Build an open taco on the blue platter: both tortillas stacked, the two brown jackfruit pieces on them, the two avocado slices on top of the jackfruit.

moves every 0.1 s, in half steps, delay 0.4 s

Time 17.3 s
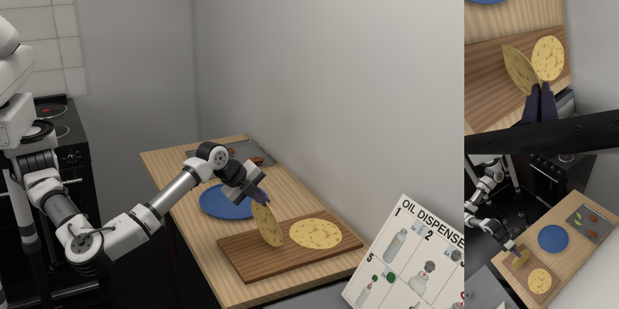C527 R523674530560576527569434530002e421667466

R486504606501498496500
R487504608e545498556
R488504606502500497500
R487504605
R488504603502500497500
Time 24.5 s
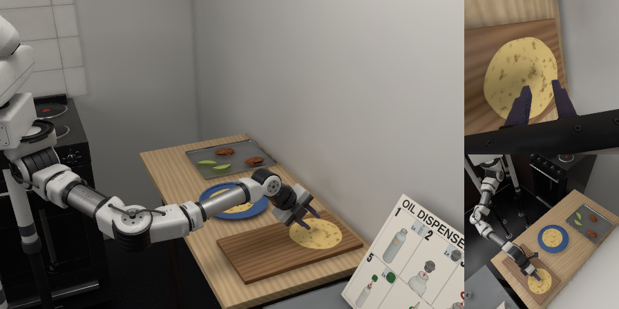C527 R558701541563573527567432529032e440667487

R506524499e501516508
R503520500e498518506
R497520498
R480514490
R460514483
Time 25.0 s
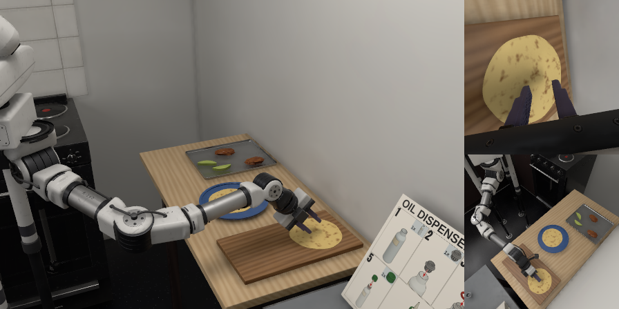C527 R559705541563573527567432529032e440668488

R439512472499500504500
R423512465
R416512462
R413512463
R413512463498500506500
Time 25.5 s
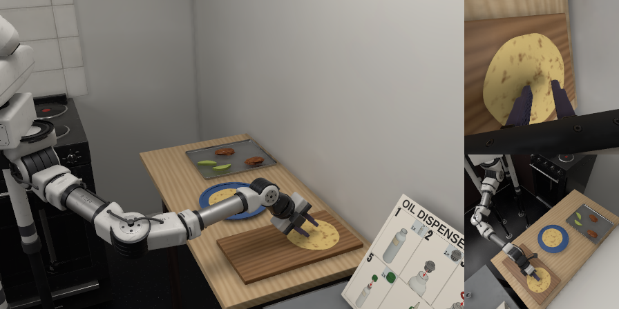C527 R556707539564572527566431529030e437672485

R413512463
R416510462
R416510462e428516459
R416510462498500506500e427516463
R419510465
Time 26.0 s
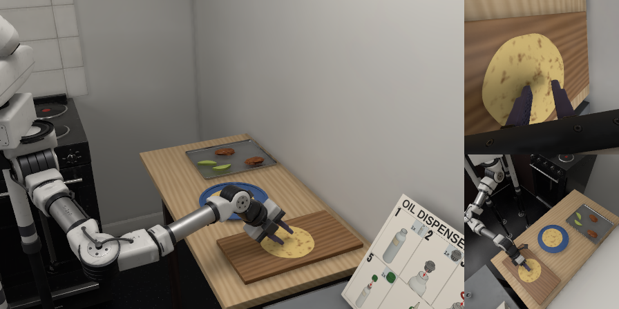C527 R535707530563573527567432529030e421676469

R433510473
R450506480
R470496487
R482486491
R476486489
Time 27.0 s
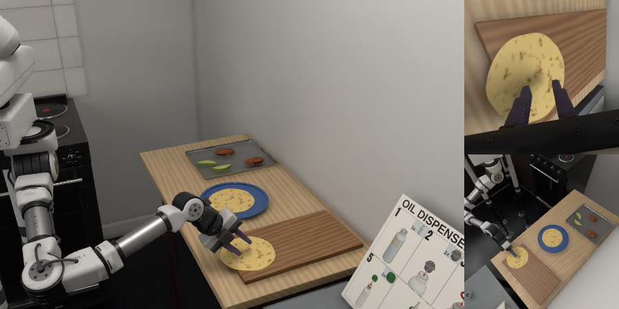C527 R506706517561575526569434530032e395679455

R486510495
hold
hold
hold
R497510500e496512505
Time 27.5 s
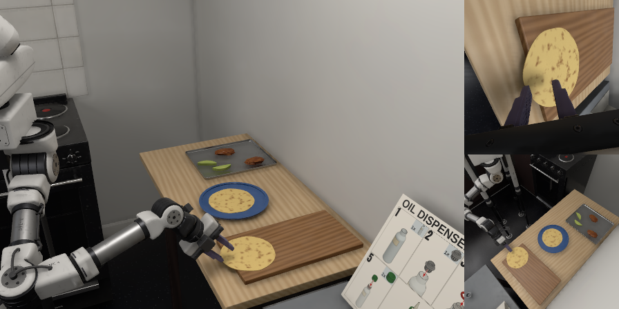C527 R494708512561575526569434530032e382680452

R496520499
R497522500
R502518501
R505510504
R509504504
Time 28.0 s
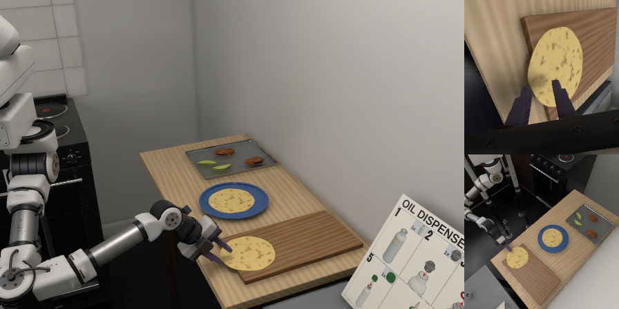C527 R493709512560575526569434530032e381681453

R514502505
R514500505
R511494506
R509490504
R508486503
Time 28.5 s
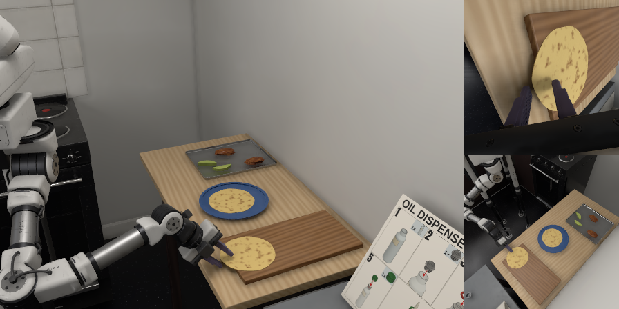C527 R494712513560575526569434530032e381683453

R508486503
R506492502
hold
R502500501
R502500501500500500468
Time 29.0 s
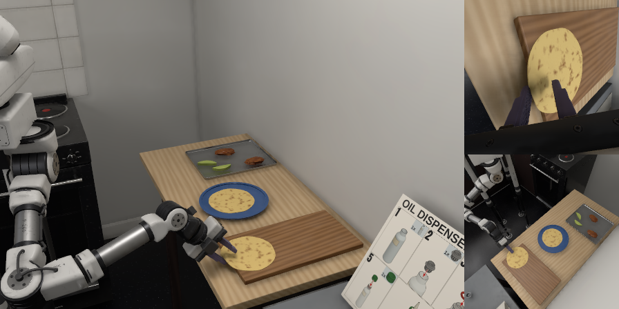C527 R496710514560575526569434530032e384682454

R500500500
hold
hold
hold
hold
hold
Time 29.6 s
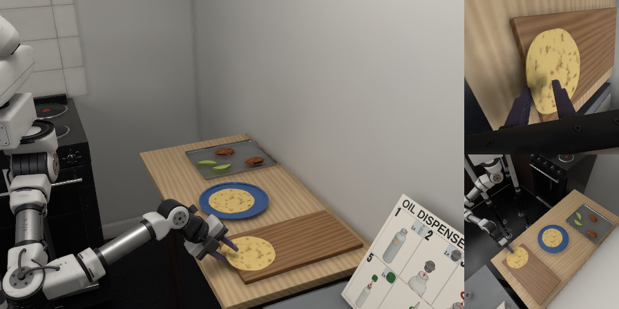C527 R497709514560575526569434530030e386681454

hold
R514484505
R526466512
R541444518
R552430521
R559420524
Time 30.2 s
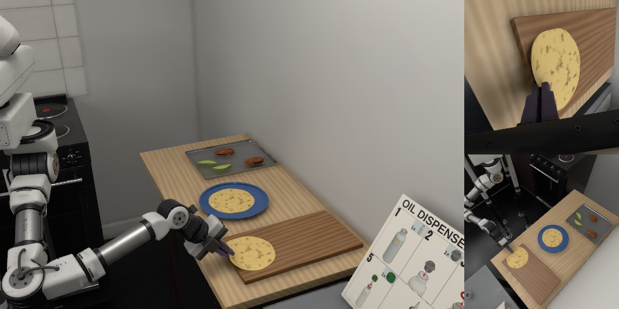C527 R497709514560575526569434530003e385681454

R561418525
R561418525
R560420530
R554426545
R545434563
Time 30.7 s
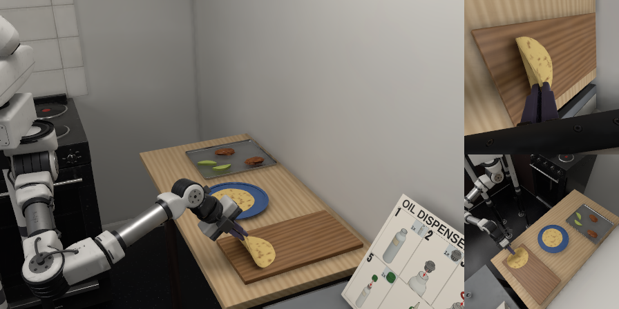C527 R508695519560576526569434530003e400672455

R526454582
R510476597502498497500e551482538
R497492605e547496540
R490500607501500496500e545500541
R487504608501500496500
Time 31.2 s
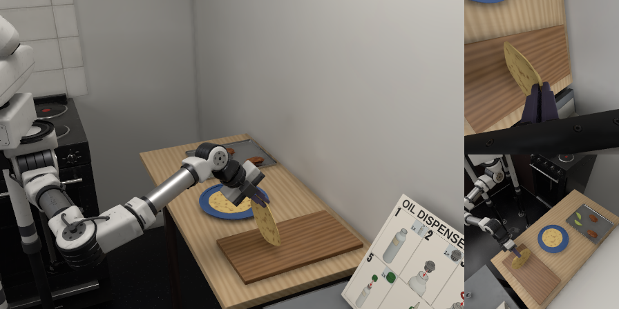C527 R523674530560575526569434530003e419657463

R487504605
R487504605501498498500
R488504606502498497500
R488504606
R488502606501500496500
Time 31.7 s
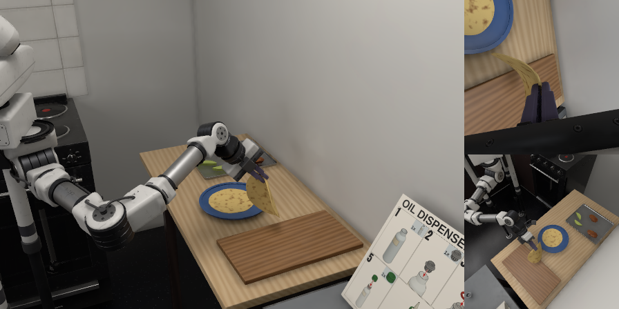C527 R523672557562573527567432530003e431654474

R489502602
R488504593
R491504573501498498500
R495500551
R498500526
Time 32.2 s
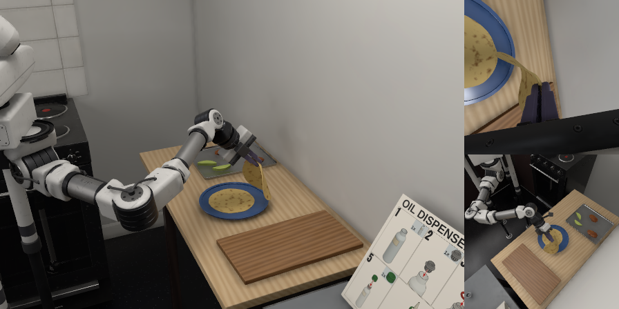C527 R520672585564572529565430529003e443652489

R497500510
hold
hold
hold
hold
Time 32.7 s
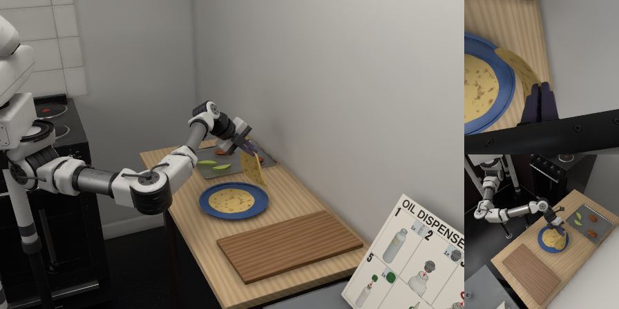C527 R518673602564571529564429529003e450650501

hold
hold
hold
hold
hold
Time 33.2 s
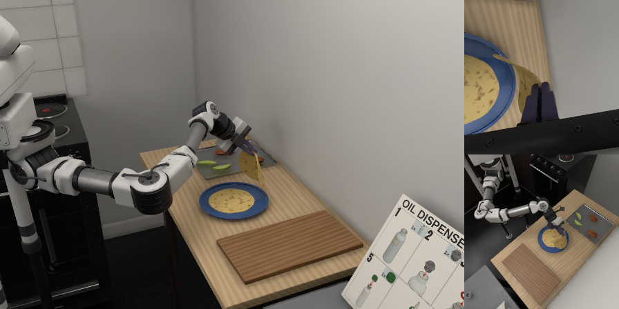C527 R518673602564571529564429529003e450650501

R495518496
R488538493e494532491
R476554489e488542479
R462560484e485538474
R451558479
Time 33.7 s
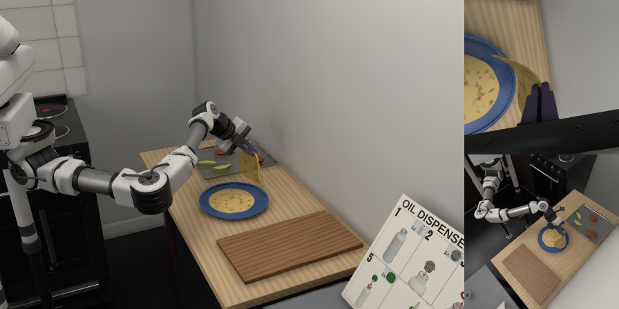C527 R518673602564571529564429529003e450650501

R443554475
R442550474
R443548475
R450544477
R457538481
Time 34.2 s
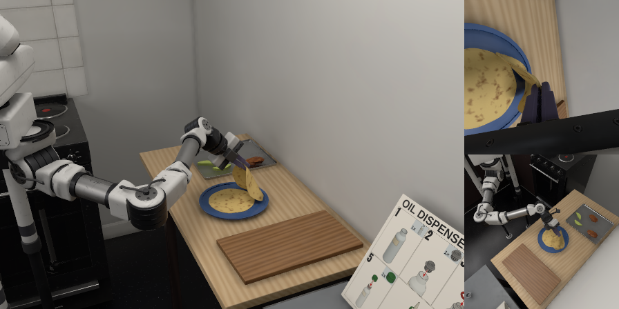C527 R510686598564571529564429529003e446659496

R465534484
R468532486
R468532486
R468532486
R471528489
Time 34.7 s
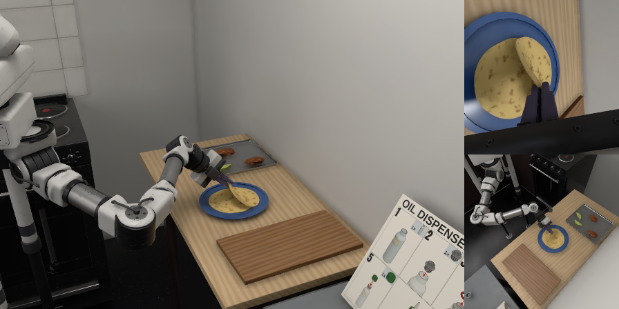C527 R496698592564571529564429530003e440666487

R476524489500500500510
R485514494502500501509
R494506498
R501500498500500500500
hold
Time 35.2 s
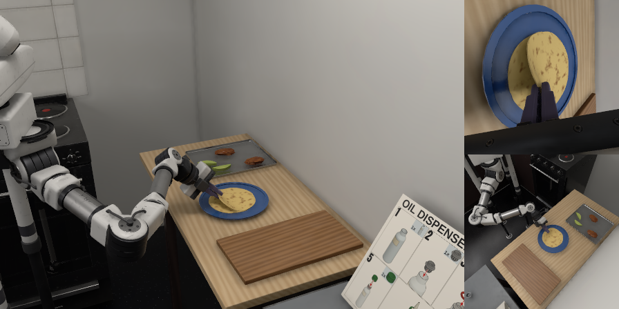C527 R488707588564571529564429530003e436671483

hold
R500500500
hold
hold
R482494491
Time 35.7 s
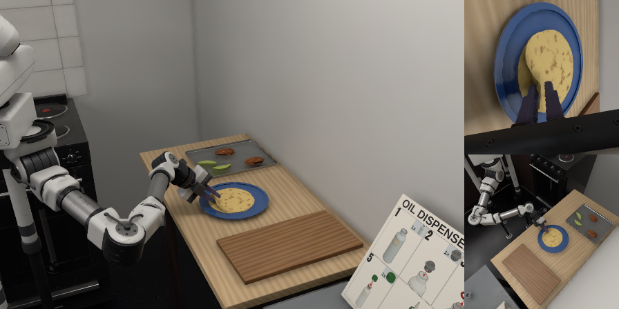C527 R486709587564571529564429529012e434673481

R465486487
R466460489503502500500
R481442498506506502540
R501452518512514507540
R516474539520522510540
R523492550524526511540
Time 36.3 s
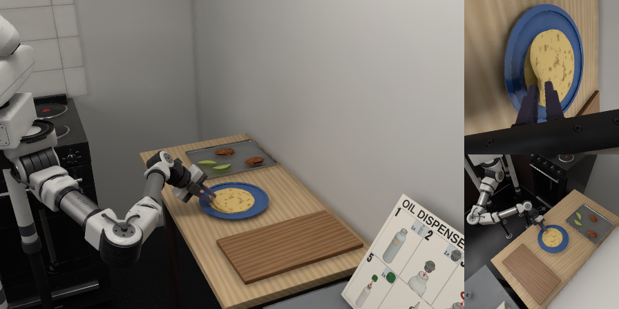C527 R482706586564571530564429529012e433672480

R527500550526526509540
R527502550524526508532
R527502550524528508500
R527502550526526509500
R526504549526526509500
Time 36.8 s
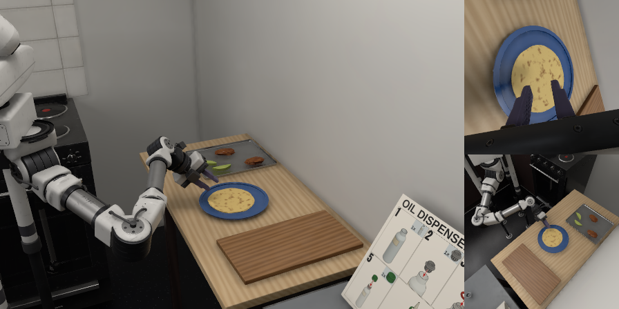C527 R484698593564570530572431507037e437674486

R527502547524526511500
R527502550524526511500
R527502550526526509500
R526502549524526508500
R526502549524526508500
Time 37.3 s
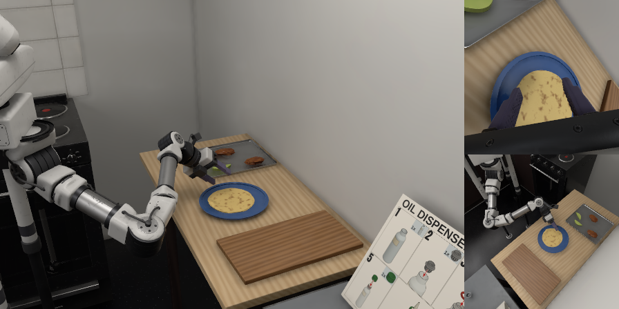C527 R491699606566569530575440474062e442682501

R527502550524526508500
R527502550526526509500
R526502549526526509500
R527502547526526509500e507498550
R527504550526526509500e512484544
